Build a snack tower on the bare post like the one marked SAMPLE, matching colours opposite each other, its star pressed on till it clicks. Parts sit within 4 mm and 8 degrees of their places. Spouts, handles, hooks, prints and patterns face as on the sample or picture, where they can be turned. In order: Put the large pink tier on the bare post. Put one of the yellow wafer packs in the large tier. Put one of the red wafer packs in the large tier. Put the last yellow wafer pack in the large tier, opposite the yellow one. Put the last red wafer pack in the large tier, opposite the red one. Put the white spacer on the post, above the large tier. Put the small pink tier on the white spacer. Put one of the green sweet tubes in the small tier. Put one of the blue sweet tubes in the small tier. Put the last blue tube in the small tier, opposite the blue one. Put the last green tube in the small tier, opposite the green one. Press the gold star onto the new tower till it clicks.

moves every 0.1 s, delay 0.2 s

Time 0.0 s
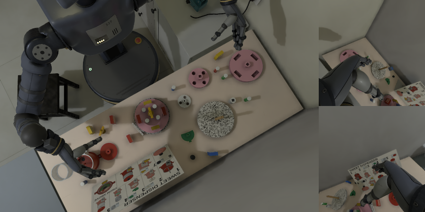C582 R453715233582554517509518402096t515488623i521606624m504606625r487607622l472604602e367751266 L566718338466547419410459514096t515512623i521394624m504394625r487393622l472396602e553747432

hold
R500498500 L500498500
R500492500e500492500 L500492500e500492500
R500485500e500485501 L500485500e499485500
R500479500e500479500 L500479500e500479500
R500474501e501476497 L499474500e503475500
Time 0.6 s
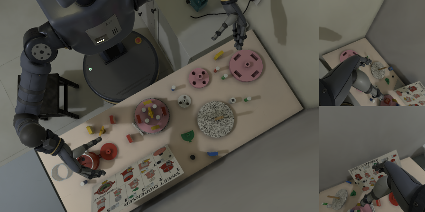C582 R453711233582554517509518402096t515488623i521606624m504606625r487607622l472604602e367747266 L566714338466547419410459514096t515512623i521394624m504394625r487393622l472396602e553743432

R500474500e501476497 L500474500e503475500
R500478500e500479499 L500478500e500479500
R500480500e500479500 L500479500e500480500
R499480500e500480500 L500480501e500480500
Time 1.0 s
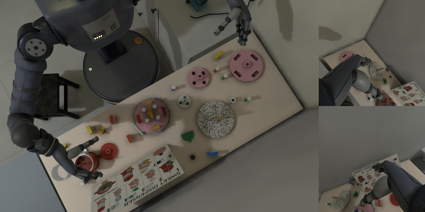C582 R453701233582554517509518402096t515488623i521606624m504606625r487607622l472604602e367737265 L566703338466547419410459514096t515512623i521394624m504394625r487393622l472396602e554733432

R499481500e500481500 L500481501e499481500
R500481500e500481501 L500481500e499481500
R500479500e500479500 L500479500e500479500
R500480500e500480500 L500481500e499481500
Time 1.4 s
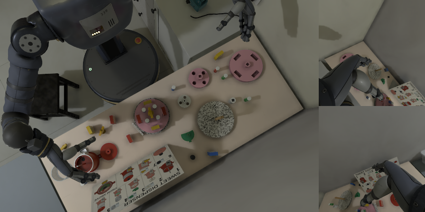C582 R453692233582554517509518402096t515488623i521606624m504606625r487607622l472604602e367728265 L566695338466547419410459514096t515512623i521394624m504394625r487393622l472396602e554724432

R500484500e499483502 L500484500e498484500
R500490500e498488504 L500490500e496489500
hold
hold
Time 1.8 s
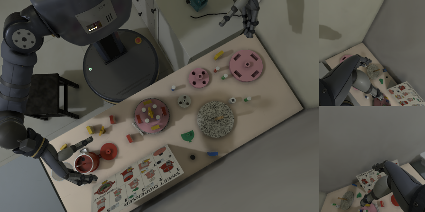C582 R453685233582554517509518402096t515488623i521606624m504606625r487607622l472604602e367721266 L566688338466547419410459514096t515512623i521394624m504394625r487393622l472396602e553717432

hold
hold
hold
hold
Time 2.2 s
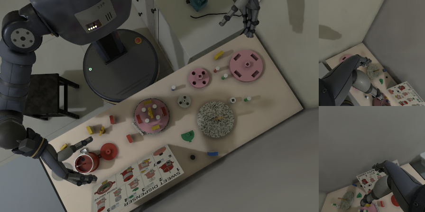C582 R453685233582554517509518402096t515488623i521606624m504606625r487607622l472604602e367721266 L566688338466547419410459514096t515512623i521394624m504394625r487393622l472396602e553717433

Li501500500r500505501
Lm501500500r500528499l501515506
Li502500500m502500500r501560478l505546502
Lr502558452l507563477
Lr504532448l506546454
Lr502507468l503517460
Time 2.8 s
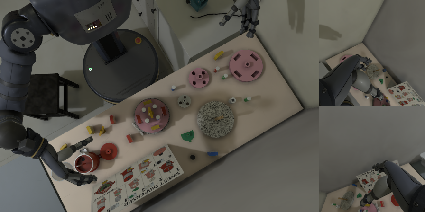C582 R453685233582554517509518402096t515488623i521606624m504606625r487607622l472604602e367721266 L566688338466547419410459514096t515512623i523395624m505394625r486442610l474430608e553717432

Lr500500489l501501482
Ll500498495
L505500500t500494501i500510501m500507500r500500499l501499496
L517502502502498499500t500488501i500515501m500512500
